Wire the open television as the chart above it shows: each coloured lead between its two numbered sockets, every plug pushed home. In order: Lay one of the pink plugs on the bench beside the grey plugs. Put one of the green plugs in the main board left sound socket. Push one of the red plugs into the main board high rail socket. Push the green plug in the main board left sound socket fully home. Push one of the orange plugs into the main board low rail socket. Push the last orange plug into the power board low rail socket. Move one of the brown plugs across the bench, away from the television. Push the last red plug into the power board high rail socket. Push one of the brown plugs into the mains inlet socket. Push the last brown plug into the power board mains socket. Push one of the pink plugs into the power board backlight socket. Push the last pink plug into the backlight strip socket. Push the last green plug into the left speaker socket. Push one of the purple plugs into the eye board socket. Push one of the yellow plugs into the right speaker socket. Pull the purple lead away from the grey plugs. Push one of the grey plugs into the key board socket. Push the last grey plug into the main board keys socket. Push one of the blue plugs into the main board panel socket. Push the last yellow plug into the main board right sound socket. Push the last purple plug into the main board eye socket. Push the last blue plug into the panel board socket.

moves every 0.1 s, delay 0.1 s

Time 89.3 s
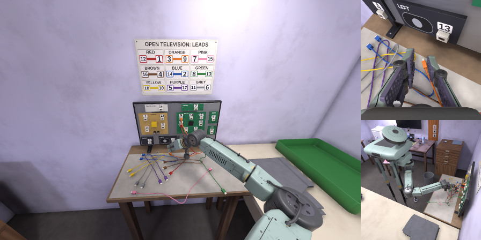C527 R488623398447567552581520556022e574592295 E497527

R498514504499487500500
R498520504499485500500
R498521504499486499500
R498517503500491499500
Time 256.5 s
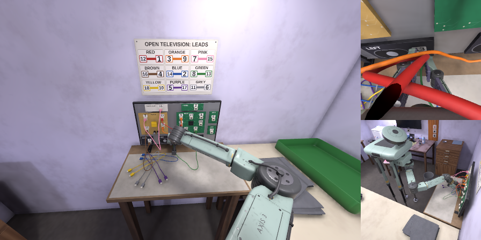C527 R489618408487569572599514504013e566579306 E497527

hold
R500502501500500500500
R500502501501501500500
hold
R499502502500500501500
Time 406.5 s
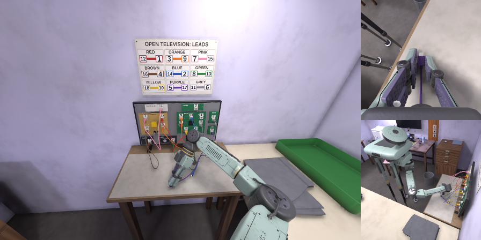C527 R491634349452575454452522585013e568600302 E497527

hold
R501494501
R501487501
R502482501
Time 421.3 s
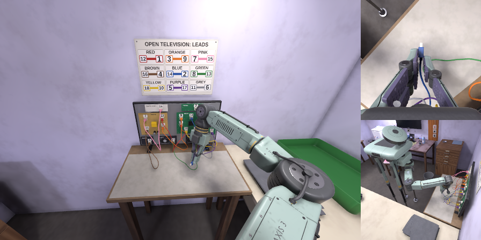C527 R519610364482596479429502570008e570567298 E497527

R500469502494538498500e499477491
R501473504493540499500e499479490
R501474505493542500500e499478489
R502475505492542501500e500481488
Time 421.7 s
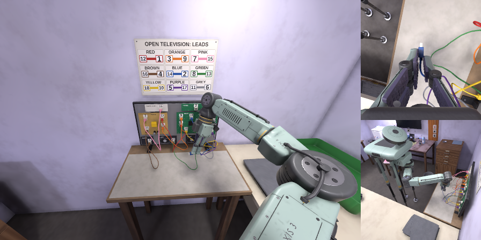C527 R519597365473595484478510597008e570557294 E497527

R503476506491540502500e498483492
R504475510487539503500e497495501
R505476512484538506500e496502508
R506478514482535510500
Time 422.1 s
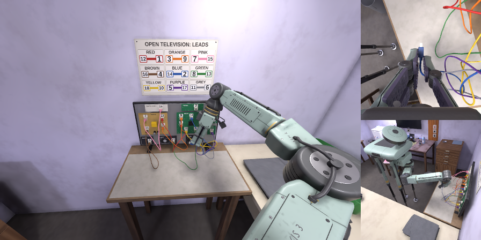C527 R520586368462592488534526590008e569551291 E497527

R507478516481535514500e499514510
R508477516481535517500e503517506
R508480515484534519500e510521499
R509479516485533522500e514526493
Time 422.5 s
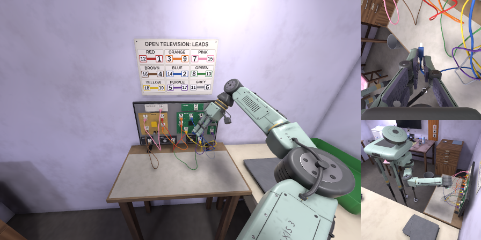C527 R523576374438578491563557553008e569555294 E497527

R508480517487531525500e517537492
R508481522489528529500e515552496
R508484526491525532500e510562502
R506488530493520533500
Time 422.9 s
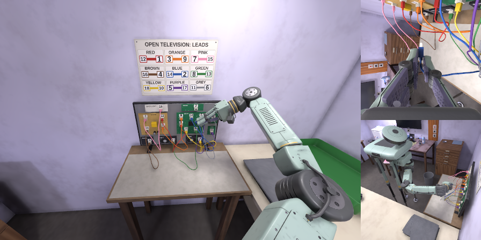C527 R526568383414549511550585514008e575571293 E497527

R504491533495516533500e493561512
R502494530497510528500e486552517
R500499526498506522500e484539516
R499500520499504515500e487525511
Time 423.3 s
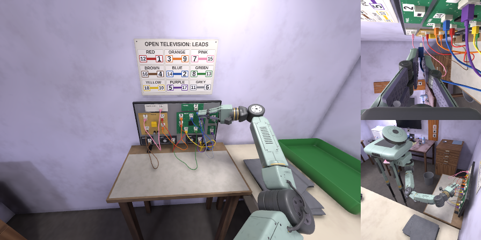C527 R528564395404510527511599501008e572594297 E497527

R498501512499502509500e490516509
R499501506
hold
hold
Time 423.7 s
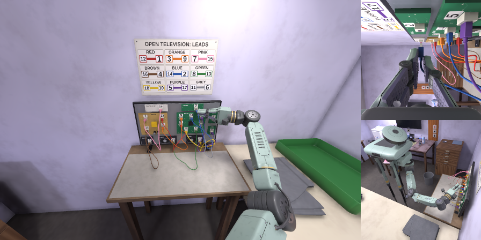C527 R528565400404500529499600499008e568601301 E497527

hold
R499499505500500501500
R498498510500500502500
R498499511
R499499508
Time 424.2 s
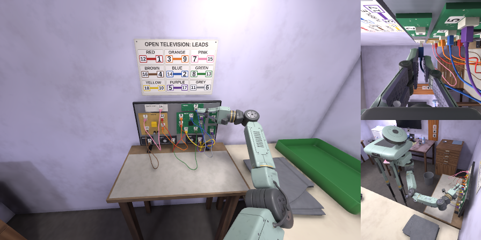C527 R528564402404498529498600499008e567600303 E497527

R500499504
hold
hold
hold
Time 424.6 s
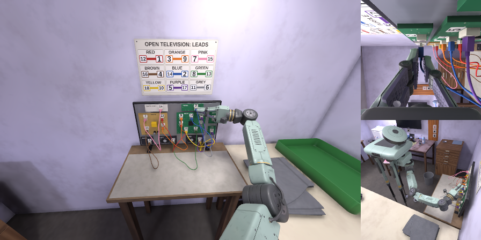C527 R527564404404498529498600499008e565599305 E497527

R500501502
R500501503
R499501504
R499500504
R499500504
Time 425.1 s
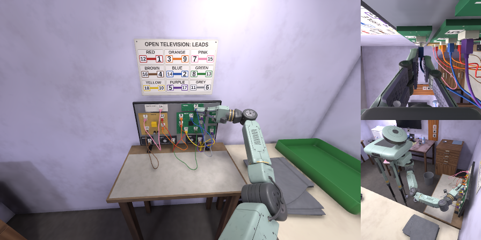C527 R527564405404498529498600499008e565598306 E497527

R500500504
hold
R499501504
hold
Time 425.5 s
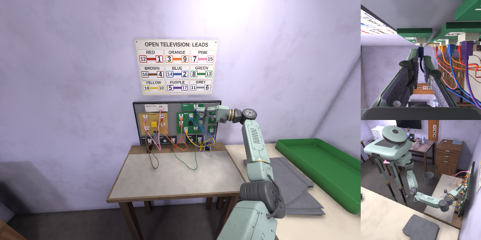C527 R527564406404498528498600499008e564597307 E497527

hold
R499501502500502501500
R499501501
hold
hold
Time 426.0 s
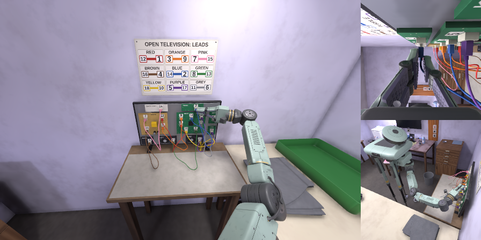C527 R527564405405497530497600500008e564599306 E497527

hold
R500501502
R500501503
R499501504
R499501505
R499501506
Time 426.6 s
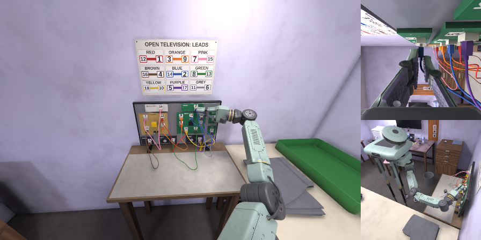C527 R528564406404497529497600500008e564598306 E497527

R499501507
hold
hold
hold
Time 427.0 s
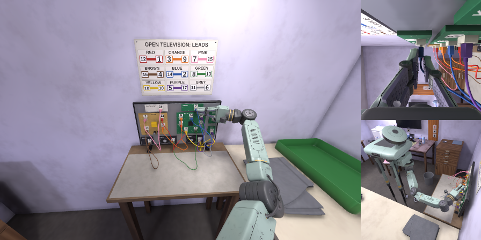C527 R528564406404497529497600500008e563598307 E497527

R498501506
R498501507
R498501507499503500500
R498501506
R497501507500503500500
